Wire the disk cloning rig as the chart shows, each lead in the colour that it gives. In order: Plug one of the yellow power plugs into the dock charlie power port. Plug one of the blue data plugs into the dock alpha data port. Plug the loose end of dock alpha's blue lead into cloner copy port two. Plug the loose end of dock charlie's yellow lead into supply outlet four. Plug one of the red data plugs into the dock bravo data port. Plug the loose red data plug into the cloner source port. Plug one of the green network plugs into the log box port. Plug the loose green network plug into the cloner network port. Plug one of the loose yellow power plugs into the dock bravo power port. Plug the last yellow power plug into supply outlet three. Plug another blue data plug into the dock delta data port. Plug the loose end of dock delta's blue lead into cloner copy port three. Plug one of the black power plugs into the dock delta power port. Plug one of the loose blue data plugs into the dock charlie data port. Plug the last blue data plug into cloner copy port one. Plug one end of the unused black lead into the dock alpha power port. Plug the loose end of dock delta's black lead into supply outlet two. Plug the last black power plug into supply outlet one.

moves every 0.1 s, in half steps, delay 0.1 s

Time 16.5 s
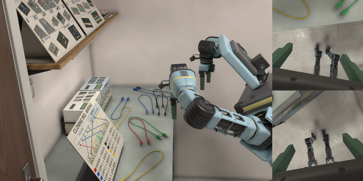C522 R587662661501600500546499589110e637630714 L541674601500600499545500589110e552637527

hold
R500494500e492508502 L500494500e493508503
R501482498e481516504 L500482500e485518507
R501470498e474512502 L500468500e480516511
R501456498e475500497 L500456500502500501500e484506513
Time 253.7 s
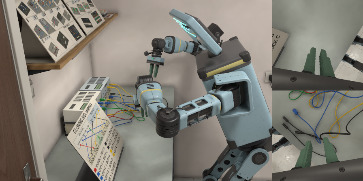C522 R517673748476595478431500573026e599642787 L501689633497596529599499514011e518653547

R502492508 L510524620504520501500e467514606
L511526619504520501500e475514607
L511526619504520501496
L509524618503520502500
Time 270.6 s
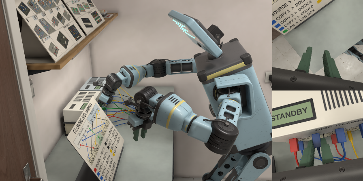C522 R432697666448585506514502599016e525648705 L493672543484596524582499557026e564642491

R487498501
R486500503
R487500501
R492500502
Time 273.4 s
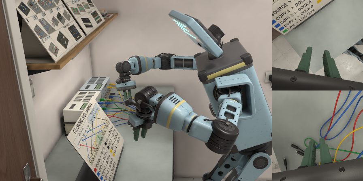C522 R480696687513593467401516505011e541652743 L493672543484596525582499557026e564642491

R554516527475442495497
R557516527471442497500
R558518525468444497500e521522522
R559520523465446498500e522522520
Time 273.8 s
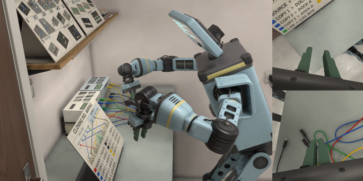C522 R491699692529587460407515466006e544656747 L493672543484596525582499557026e564642491

R559522521465450498494
R557528512468458500500
R555536501473466501500
R543536491486480500500
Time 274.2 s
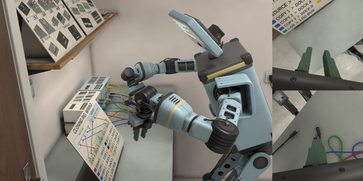C522 R505705696546575453428501431000e551664752 L493672543484596525582499557026e564642491

R529532483496494499500
R513520487
R505508496500500500500
hold
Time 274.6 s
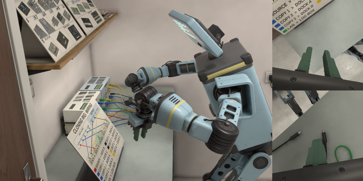C522 R510711694549573453432498427000e553667752 L493672542484596525582499557026e564642491

hold
R501508491500502500500
R502518482500504500500
R504528473500504500500
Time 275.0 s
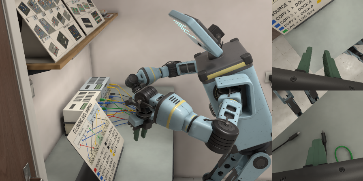C522 R511713692548573452431498427000e553668752 L493672543484596524582499557026e564642491

R505532472500504500500
R505528475500504500500
R504520481500504500521e498504496
R500512490
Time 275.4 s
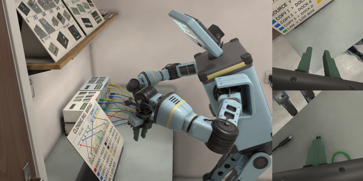C522 R512718687547573451429498429007e553670750 L493672543484596524582499557026e564642491

hold
R500500500
R503500499
R506506495
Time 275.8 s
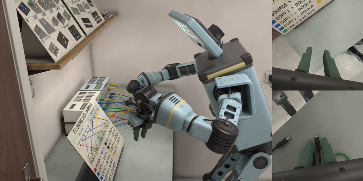C522 R511719686547573451429498430021e552670750 L493672543484596524582499557026e564642491

R510514490
R511518488
R508514491
R498508503
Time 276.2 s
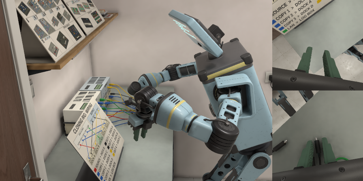C522 R513722684547573451429498430021e553672750 L493672543484596524582499557026e564642491

R487506515
R487504513
hold
R500502500
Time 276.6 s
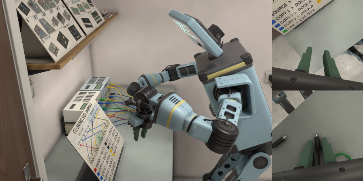C522 R512723686547573451429498430021e553672749 L493672543484596524582499557026e564642491

R500502500500500500479
hold
hold
hold
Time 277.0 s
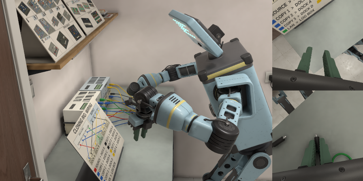C522 R512723686547573451429498429011e553672749 L493672543484596524582499557026e564642491

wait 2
R500482500
R500460500502502501500
R495436497504506501500
R488426492510512500500
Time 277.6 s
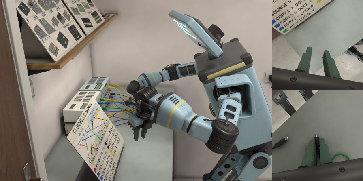C522 R511717686546574451428498430011e553669751 L493672543484596524582499557026e564642491

R474430485519526501500e485456504
R460442480528540502500
R453456477532550503500
R450466473533554505500
